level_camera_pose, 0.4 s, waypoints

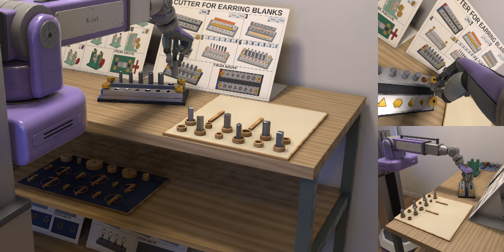R -39 509 1810, -1 100 -2, 53 2 85, 13, tips 15 34 122, 24 61 123, 6 63 123, -8 29 66, -17 31 59. Base. Camera 626, 0 37 93, 100 -1 0
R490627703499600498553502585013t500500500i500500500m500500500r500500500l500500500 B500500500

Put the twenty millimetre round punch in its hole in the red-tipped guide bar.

R487634712498600498535503594000t500508498i499497499m500495498r499500498l501500502
